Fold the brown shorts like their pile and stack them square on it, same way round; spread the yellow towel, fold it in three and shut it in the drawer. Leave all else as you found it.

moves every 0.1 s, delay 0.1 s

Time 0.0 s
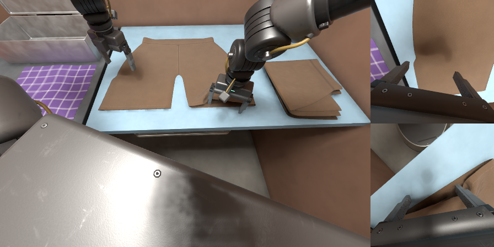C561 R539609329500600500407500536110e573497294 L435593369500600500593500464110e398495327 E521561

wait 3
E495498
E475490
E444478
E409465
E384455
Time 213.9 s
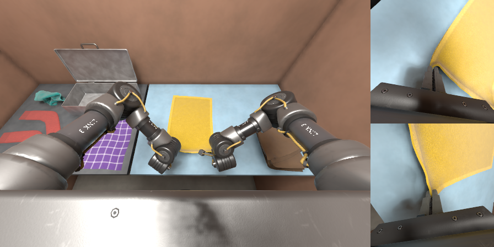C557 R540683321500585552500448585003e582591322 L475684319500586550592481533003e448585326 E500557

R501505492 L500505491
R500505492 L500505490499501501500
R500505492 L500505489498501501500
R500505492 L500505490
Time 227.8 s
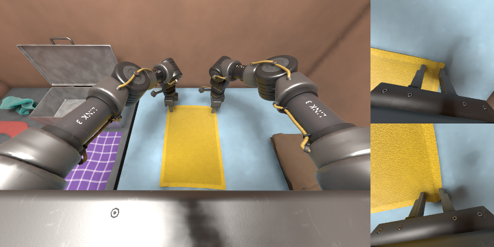C557 R542664382500600501504499600034e567566333 L479664384500600500504500600034e458569330 E500557

R500505498500499500494 L499504498500500500494
R500505497 L499504497
R500505497500500500494 L500504497499500500495
R500505496 L500504497
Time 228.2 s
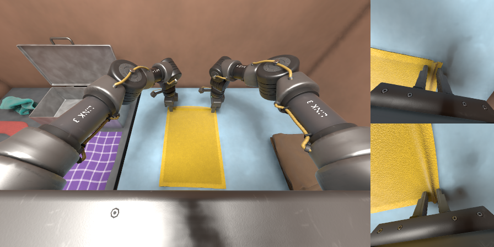C557 R542664381500600501503499600022e568566332 L479664383500600501503499600022e456568330 E500557

R500505496499500500495 L500504497499500500494
R500505496 L500504496
R500505497499500501496 L499504497500500500496
R500505496 L499504497
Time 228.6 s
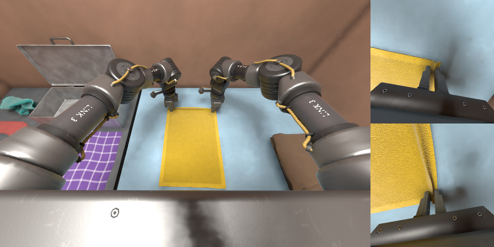C557 R542664380501600501503499600012e569566332 L479664382500600500503500600012e454568331 E500557

R500505496 L499504497
R500505496 L500504496
R501505496 L500504496
R501505495 L499504496
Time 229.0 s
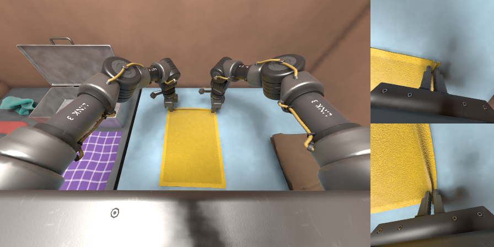C557 R542664379500600501503500600008e571566332 L479664381500600500503500600008e452567331 E500557

L499504497
hold
R500505498
hold
L500504498
hold
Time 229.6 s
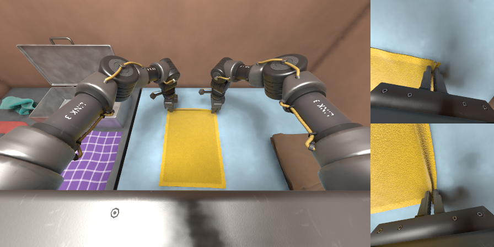C557 R542664378500600501503499600008e572565332 L479664380500600501503499600008e451566332 E500557

hold
R500498497500500500500 L499497497500500500500
R500490495501500500500 L500489495501500500500
R501485494503500500495 L499484495502500500500
R500482493503500500500 L500482494503500500495
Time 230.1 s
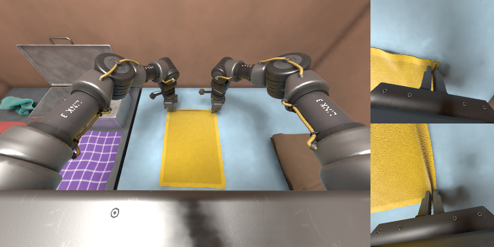C557 R542662376500600501503499600007e574564332 L479662378500600501503499600007e447564332 E500557

R500483491503500499500 L499482491504500500500
R500482490504500499500 L500482490504500500500
R499483489504500500500 L499483489504500500500
R500483487504500500500 L499484487504500500500
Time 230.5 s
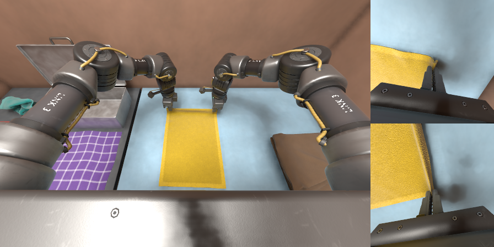C557 R542655373501600506503494600004e581558332 L479655375500600506503494600004e439557334 E500557

R500483485504500500500 L499484484504500500500
R500484482505500500500 L500483483505500500500
R500485480505500500500 L500484481505500500500
R499486479505500500500 L499486479505500500500
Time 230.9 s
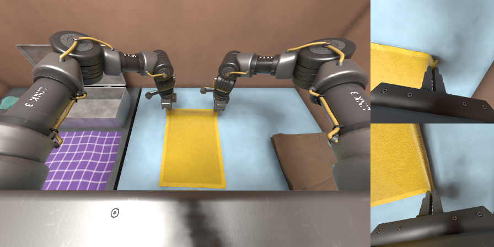C557 R542648367500599512503488599004e589554330 L479648369500599512503488599004e431551334 E500557

R499488478505500500500 L499489477505500500500
R500491477505500500500 L499491476505500500500
R499493475505500500500e507493498 L499493475505500500500
R499495474505500499500 L499495474505500500500
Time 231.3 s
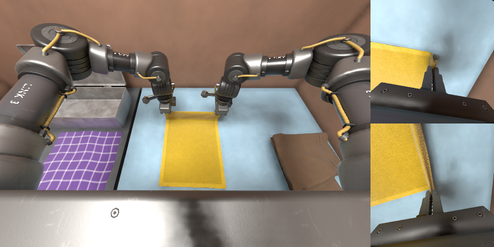C557 R542643358500598519503481598004e594551328 L478643360501598520503480598004e426548333 E500557

R499498474506500499500 L499498474505500500500
R499501474506500500500 L499501474505500500500
R499503475506500500500 L499503475506500500500
R500506475505500500500e488494505 L500506475506500500500
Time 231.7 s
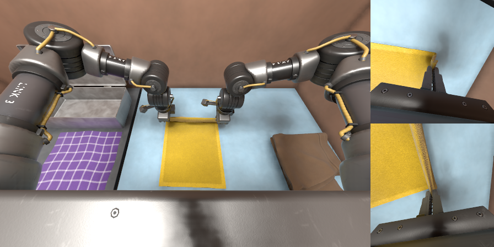C557 R541642348501596527503473596004e595550328 L478642350501596527503473596004e424547333 E500557

R500508476506500499500e484494505 L500508476506500500500
R499509478506500499500e482502506 L499510478506500500500
R499511480506499500500e482511505 L499511480506500500500e519505501
R499515481506500500500e476510506 L499514481506500500500e525503502
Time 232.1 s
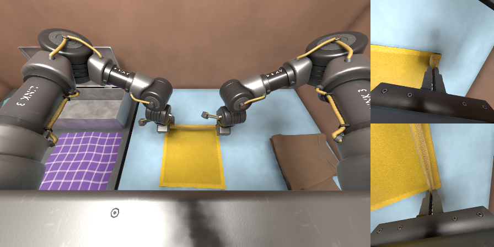C557 R541647338501594535503465594004e590552330 L478647340501594535503465594004e427552334 E500557

R501513484507500499500e469506506 L499513484507500500500e528505501
R500512486507500499500e467508506 L500513486507500500500e527511500
R499514487506500499500e468514504 L499515487507500500500e526517499
R499515489507500499500e463513504 L499514489507500500500e531513498
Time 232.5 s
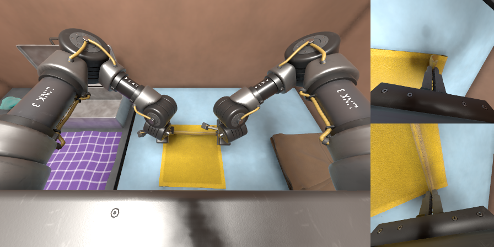C557 R541651330501590544503456590004e576555332 L477651332502590544503456590004e440554334 E500557

R500514492507500500500e456509502 L500513491507500500500e536507496
R500513493507500500500e450507501 L500513493507500500500e536510495
R501512494507500499500e448511498 L499513494507499500500e532516494
R500509496507500499500e451511495 L499509496506500500500e527516494
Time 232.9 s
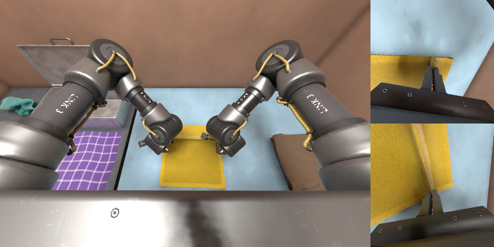C557 R541656327501586551503449586004e563557333 L477656329502586551503449586004e450557332 E500557

R499506498e467509495 L500506497504500500500
hold
hold
hold
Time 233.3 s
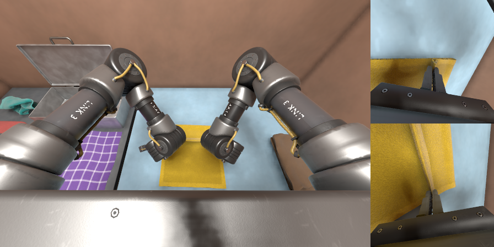C557 R541659326502583556502444583004e550561331 L477659328502583556502444583004e458561331 E500557

hold
hold
R500499500500500500516 L499499500500500500516
R500498500500500500526 L500498500500500500526
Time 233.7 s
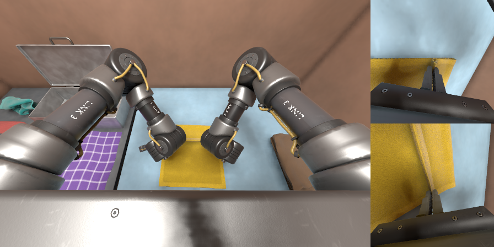C557 R541659326502583556503444583004e550560331 L477659328502583556503444583004e457561331 E500557

R500496499 L500497499e507494499
R500495497500500500528 L500495497500500500516e510492498
R500491493497500501500e496485500 L500491494497500500500e502485500
R500487490494500500505e503475502 L500486490494500500504
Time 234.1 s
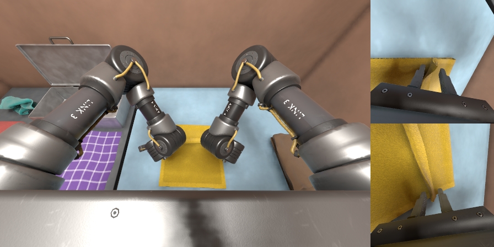C557 R541657325502583556503444583036e549559331 L477657327502583556503444583036e459559330 E500557

R500482489490500500500e521465505 L499482489490500501500
R500478490488500500500e537463505 L499478490488500501500
R500472491486500501500e554460502 L500472492486500500500
R499470492485500501500e561469499 L501469493485500500500
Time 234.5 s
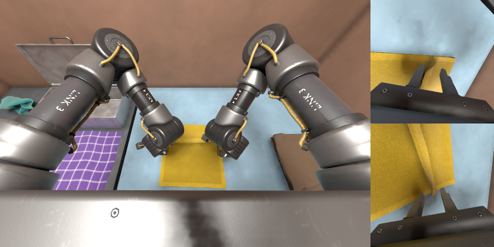C557 R541650322502589546503454589041e555547333 L477650324501589546503454589040e453549332 E500557

R499479495489500501500e547483498 L501479495489500500500
hold
hold
L499501500
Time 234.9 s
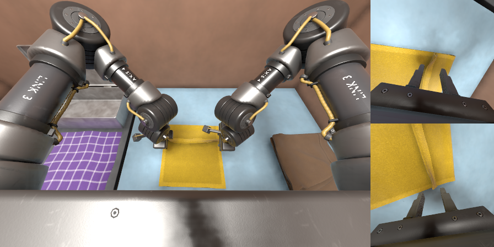C557 R540643320501595532503468595041e572539332 L477643322501595532503468595040e442539333 E500557

R500500500 L499500500
R499502506497500500488 L502503506497500500488
R496507517491500500500 L506507517491500500500
R493513528486500500476 L509512527486500500476
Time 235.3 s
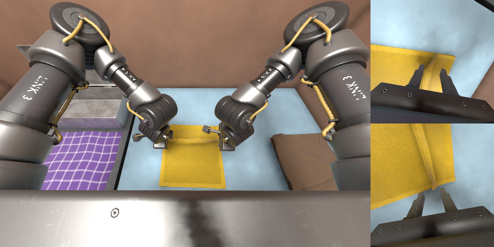C557 R540643320501595531503469595041e574539332 L477643322501595531503469595040e441540333 E500557

R492517532483500501500 L510516532483501500500
R491519531483500501483 L510519531483501500481
R491521529485500501500 L510521529485500500500
R493523523489500501500 L508523522489500500500
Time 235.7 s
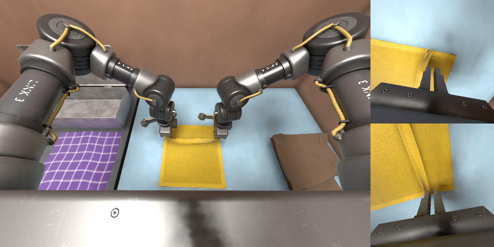C557 R537649332501599510504490599003e585544330 L481649334500600510503490599002e431545333 E500557

R497524516 L504524516
R500522508 L501522509
R501517501 L500517502
R500512497 L499512497
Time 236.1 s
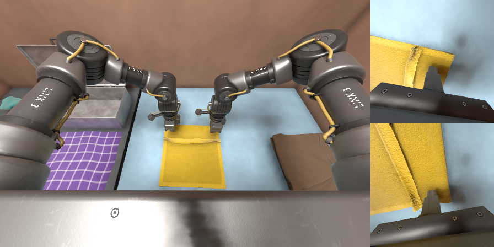C557 R536659339500600500504500600000e583552331 L483659341500600499503501600000e434553334 E500557

R499508494 L500508494
R499504491 L499505491
R500502488 L500502488
R500501486e500499500 L499501486
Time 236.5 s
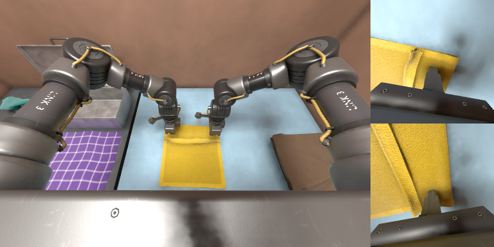C557 R535663337500600500504500600000e583555331 L483663339500600500503500600000e434556334 E500557

R500500484 L500500484
R499500484 L499500484
R500501483 L499500483
R500500484 L500500484
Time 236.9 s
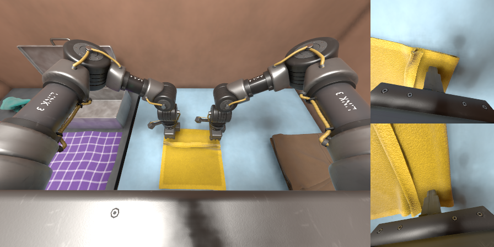C557 R535663331500600501504499600000e583555331 L483663333500600500503500600000e434557334 E500557

R500500484 L500500484
R499500484 L500500484
R499500484 L499500484
R499500484 L499500484
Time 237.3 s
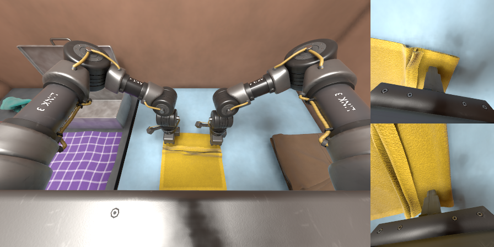C557 R535663325500600501504499600000e583556331 L483663327500600500503500600000e433558334 E500557

R500499484 L499499484
R500499484 L500499484
R500499484 L500499484e506499500
R499499483 L500499483
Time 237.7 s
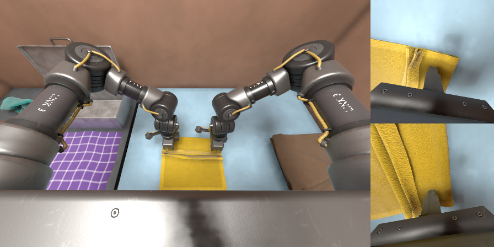C557 R535663318500600501504499600000e582557331 L482663320500600500503500600000e434559333 E500557

R499498483e495499502 L499498483
R499496483e494497502 L499495483
R500493484 L499492484
R499486485 L500486485
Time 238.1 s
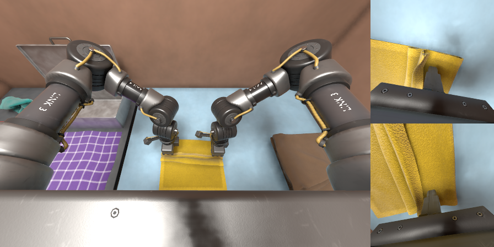C557 R535661311500600500504500600000e580556332 L482661313500600500503500600000e436557334 E500557

R499479486 L500479486
R500480490 L500480490
R500488495 L500489495
hold
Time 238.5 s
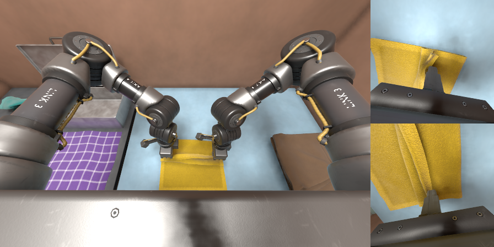C557 R534654306500600501504499600000e578551332 L482654308500600500504500600000e437552334 E500557

hold
hold
hold
hold
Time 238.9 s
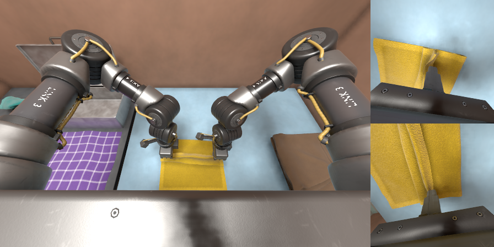C557 R534653306500600500504500600000e578550332 L482653308500600500503500600000e437552334 E500557

hold
R500504506 L500503506
R501507513 L500507513
R501510515 L500510515
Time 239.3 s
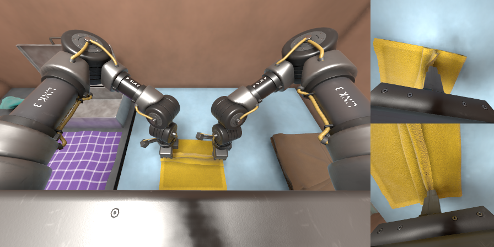C557 R534654307500600500504500600000e578551332 L482654308500600500504500600000e437552334 E500557

R500511513 L500511513
R500512508 L500512509
R500512506 L500512506
R500510503 L501510503
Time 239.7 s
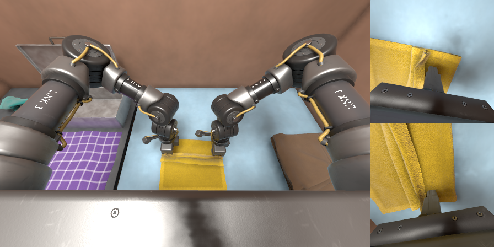C557 R535658312500600500504500600000e581554332 L482658313500600500503500600000e435555334 E500557

R500508501 L501507501
R500505500 L500505500
R500503500 L500503499
hold
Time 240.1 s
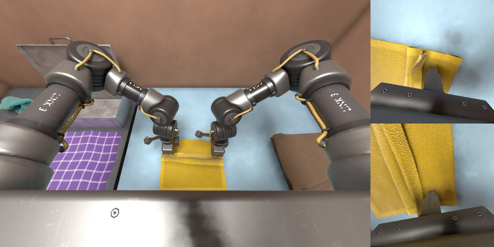C557 R535662313500600500504500600000e581557332 L482662314500600500503500600000e435558333 E500557

R500501499
hold
hold
R500500500
hold
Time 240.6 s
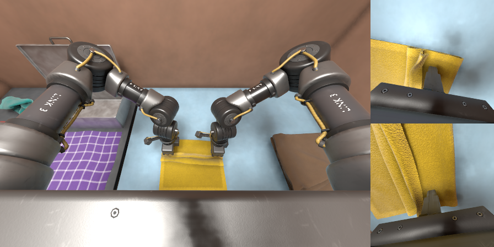C557 R535662313500600500504500600000e581557332 L482662314500600500503500600000e435558333 E500557

L500501500
R500502500 L500502500
R500503500 L500503500
R500504500 L500504500
R500504500 L500504500
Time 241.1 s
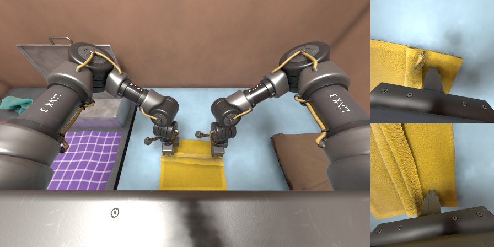C557 R535663313500600500504500600000e581558332 L482663314500600500503500600000e435559334 E500557

hold
hold
R500503502499500500500 L500502502
R500503505 L500502505
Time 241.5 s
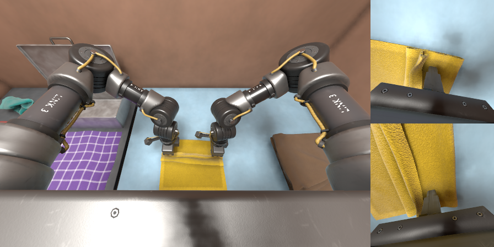C557 R535663313500600501504499600000e581558332 L482663315500600500504500600000e435559334 E500557

R501503509 L500502509
R501503512 L500502512
R501503514e501497500 L500502514
R501503516 L500502516
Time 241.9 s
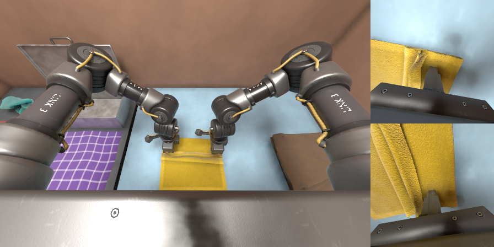C557 R535663316500600500503500600000e582558332 L482663318500600500504500600000e435559334 E500557

R501503517 L500502517
R501503518 L500503518
R501503518 L500503518
R501503518 L500502518
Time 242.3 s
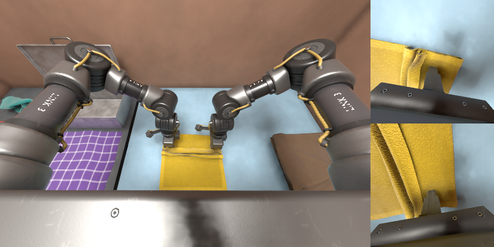C557 R535663322500600500503500600000e582556332 L483663324500600500504500600000e434558334 E500557

R501503518 L500502518e502497500
R500503518 L501502519
R501503518 L501503518
R501503517 L500503516
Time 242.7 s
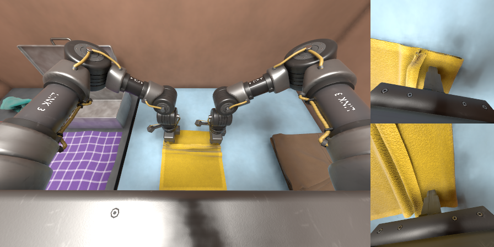C557 R535664329500600500504500600000e583556332 L483664331500600500504500600000e434558334 E500557

R501503516 L500502515
R500503514e503506499 L500502515
R500503513e503508499 L500503513
R501503511e503508499 L500503511
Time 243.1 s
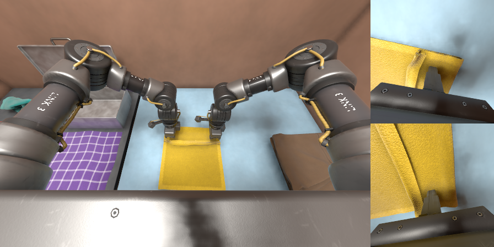C557 R535664334500600500503500600000e583556332 L483664336500600500504500600000e434558334 E500557

R501503507e503507499
Re500503500
hold
hold
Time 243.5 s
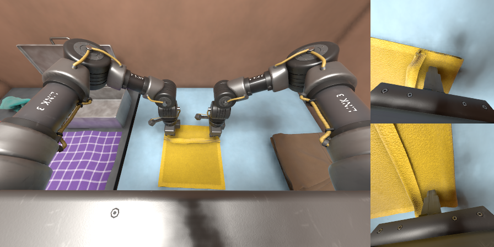C557 R535663336500600500503500600000e584557332 L483663338500600500504500600000e434556334 E500557

hold
R500503500500500500510 L500502500499500500510
R500503498499500500517 L500502499499500500517
R500503496 L500502497498500500500
R500503495498500500524 L500502495498500500525
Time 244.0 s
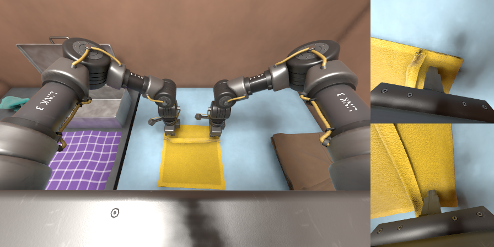C557 R535662336500600500503500600002e584556331 L483662338500600499504501600000e434556334 E500557

R501503495 L500502495
R501503496498500500509 L500502495499499500509
R500503494 L499502494
R500503495499500500510 L499502495499500500509
